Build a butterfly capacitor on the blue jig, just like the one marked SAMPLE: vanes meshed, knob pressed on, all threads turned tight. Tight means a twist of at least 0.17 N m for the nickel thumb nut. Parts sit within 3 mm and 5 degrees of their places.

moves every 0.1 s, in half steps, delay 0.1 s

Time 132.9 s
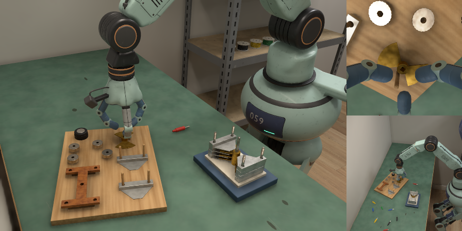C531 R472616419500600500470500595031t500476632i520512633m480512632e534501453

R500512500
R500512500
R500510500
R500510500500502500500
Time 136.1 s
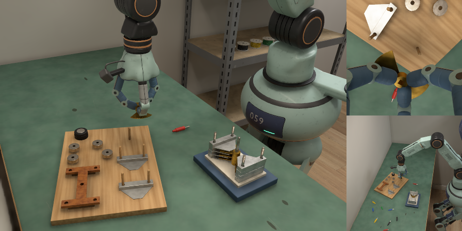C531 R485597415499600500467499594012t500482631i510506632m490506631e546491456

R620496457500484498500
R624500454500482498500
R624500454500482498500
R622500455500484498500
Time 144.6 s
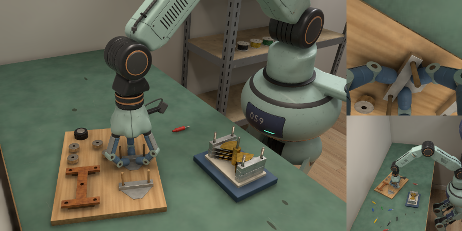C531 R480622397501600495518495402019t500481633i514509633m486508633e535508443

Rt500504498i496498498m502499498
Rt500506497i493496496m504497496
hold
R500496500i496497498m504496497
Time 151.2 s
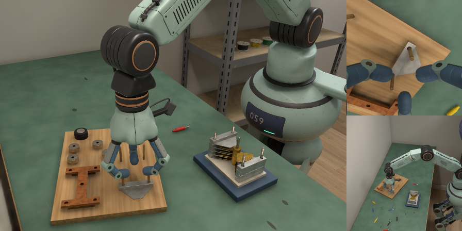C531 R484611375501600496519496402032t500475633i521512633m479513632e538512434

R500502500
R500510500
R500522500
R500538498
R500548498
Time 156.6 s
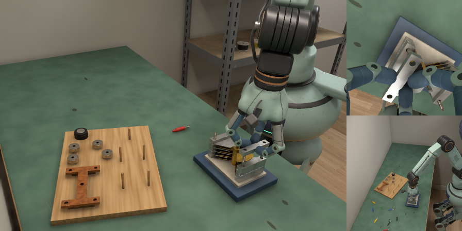C531 R544602385495600502447495585013t500481633i510508631m491507631e569484447

R500506502
R498508500
R498510500
R500512500
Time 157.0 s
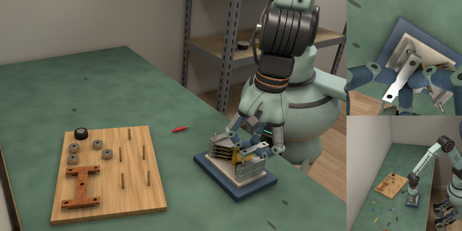C531 R544603385494600502446495584012t500481633i510508631m491507631e569484447

R500512500
R500512500
R500510500
R500510500
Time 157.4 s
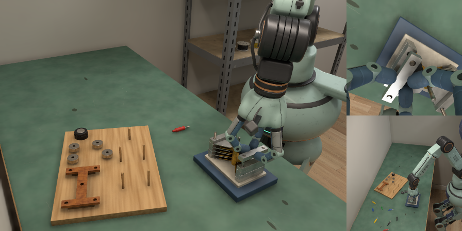C531 R544606385495600502446495584012t500481633i509508631m491507631e569485446

R500512500
R500512500
R500510500
R500510500
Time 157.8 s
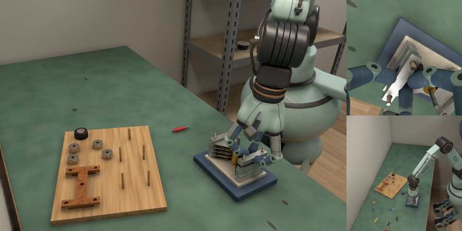C531 R544608385494600502446495584012t500481633i509508631m491507631e568486444

R500512500
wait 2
Rt500503498i500497499m502497498
R500500500t500501500i500499500m501499500
R500498500t500499500i501500500m499500500
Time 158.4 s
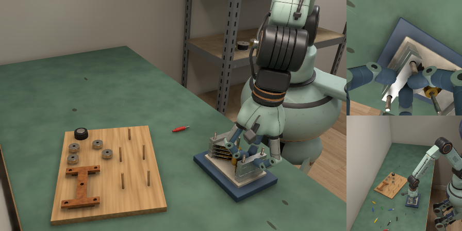C531 R544610385495600502446495584012t500481632i509508630m491507631e568487443

R500494500t500497500i503502500m497502500
R500482500t500495500i505503500m495503500
R500466500t500489500i513507501m485507501
R498448500500498500500t500493500i512505502m487506501
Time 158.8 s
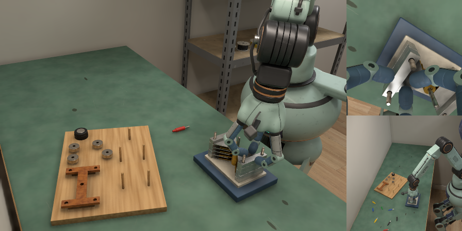C531 R544607385494600502446495584020t500477633i513510630m488509631e568486445

R492442500500492500500t500497500m490504501
R469458500500470500500
R445482498500444498500
R414494496502420498500
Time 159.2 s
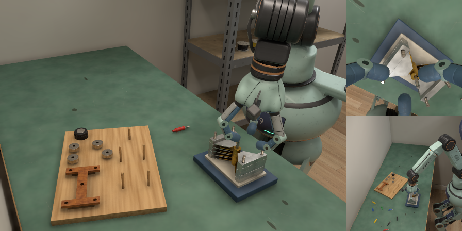C531 R540597385494600500433496574039t500472633i523514632m476514632e570483450

R391500496502406500500
R377502497500396500500
R377500497500394498500
R375500497502394500500
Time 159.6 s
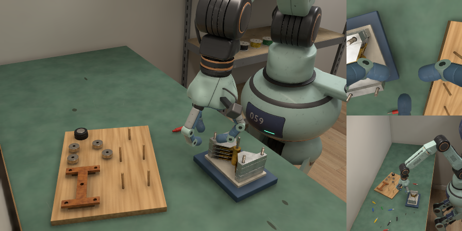C531 R516596385497600498401497511039t500472633i523514632m476514632e561487448

R377502495502396500500
R375502495500394500500
R373504495500392502500
R377518495501396504500
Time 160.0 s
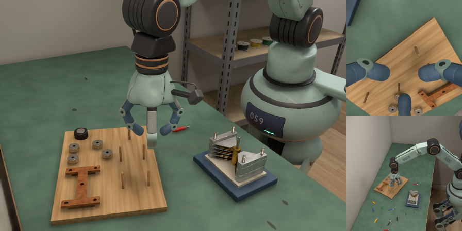C531 R488597384500600498422499437039t500472633i523514632m476514632e547498443

R377534495503396504500
R383550494502396502500
R399558495500406502500
R428548497501428504500
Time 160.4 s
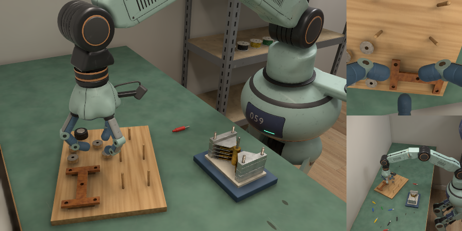C531 R462605384502600500489500401039t500472633i523514632m476514632e530519437

R457532498499454504500
R481514497498476502500
R494506499
R500500498500500502500
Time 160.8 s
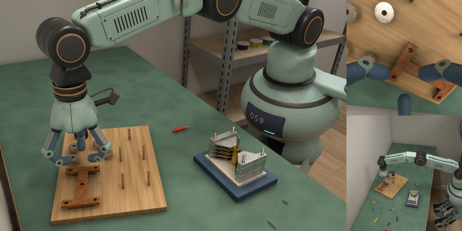C531 R454610384501600500519500402039t500472633i523514632m476514632e523535436

hold
R502502500
R500510500
R500518500500502500500
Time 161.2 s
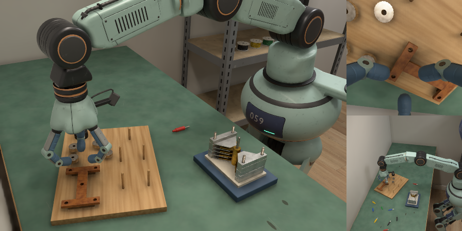C531 R454611384500600500519500402039t500472633i523514632m476514632e523535436

R500534500
R500544500
R500540500
R500526500
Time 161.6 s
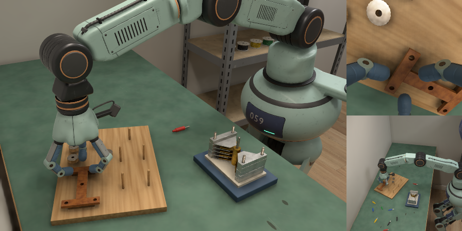C531 R454619384500600500518500402039t500472633i523514632m476514632e522537435

R500512500
hold
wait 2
Rt500507500i496497501m504497501
hold
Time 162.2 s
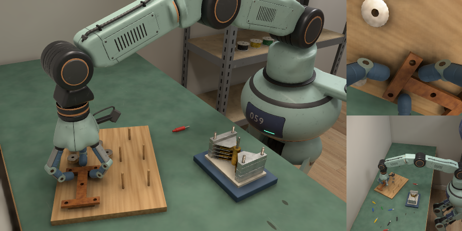C531 R454621384500600500518500402039t500472633i523514632m476514632e522539435

Ri496497500m504497500
Rt500503500i495497500m505497500
Rt500502500i495497500m505497500
Rt500502500i495497500m505497500
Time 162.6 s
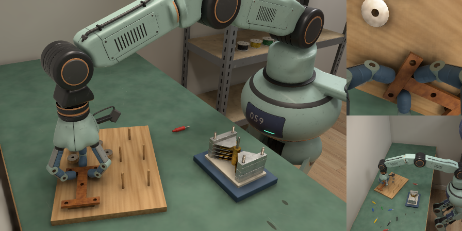C531 R454621384500600500518500402026t500479633i518510633m481511633e522539435

Rt500498500i499500500m505497500
Rt500499499i498499499m501499499
Rt500503497i494497496m505497496
Rt500508496i489494493m509495493
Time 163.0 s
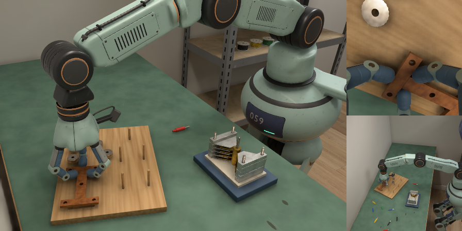C531 R454621384500600500518500402024t500478633i517509634m484509633e522539435

hold
hold
R500490500
R500470500
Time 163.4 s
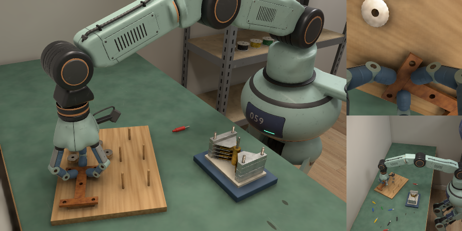C531 R454621384500600500518500402021t500481632i515509632m484508632e522539435

R502446502t500505497
R507424503
R525414505500498500500
R556420514500494500500
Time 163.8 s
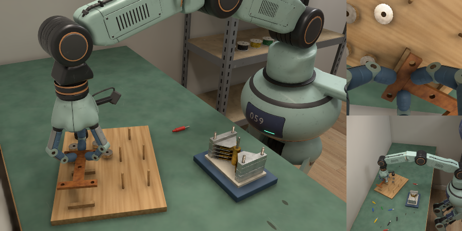C531 R455607384500600500518500402020t500481632i515509632m484508632e523533436

R586440523500490500500m510496494
R614468532502488500500t500506497i490495494m510495494
R629490535502484498500t500507496i489494492m511495493
R633498534502480498500t500508496i487493492m512494492
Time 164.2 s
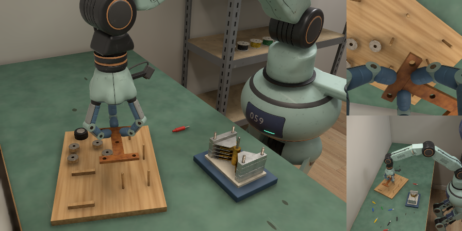C531 R476597389499600500526500403020t500481632i515509632m485508632e537507441

R637500535502476498500
R637500535502476498500
R633500536502478498500
R633500536500482498500
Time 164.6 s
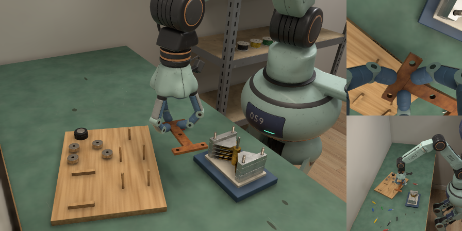C531 R506597396499600500542500409020t500481632i515509632m485508632e554489450

R620502530502486498500
R601504526502490498500
R568510518502494498500
R538518509502496498500
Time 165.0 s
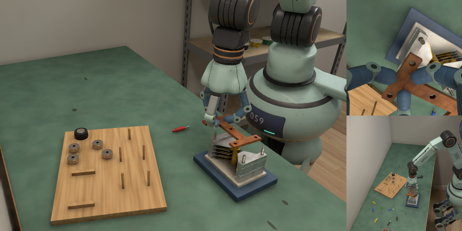C531 R530597402499600500551500414020t500481632i515509633m485508632e567480458

R513516502
hold
R500502500500500498500
hold
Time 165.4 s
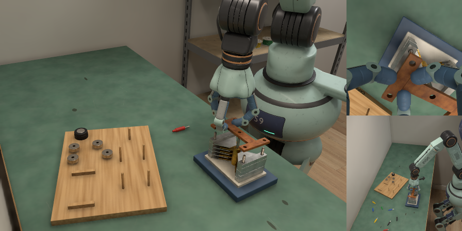C531 R533600403500600500552501415020t500481632i515509633m485508632e568479458

hold
R500500500502500500500
R502502500506498499500
R502502498506496497500
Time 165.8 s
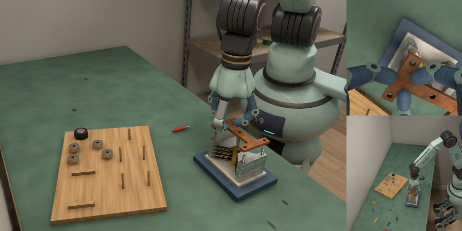C531 R533600403500600501552501415020t500481632i515509633m485508632e568480458

R500502498504498497500
R500506500
R500510500
R500510500
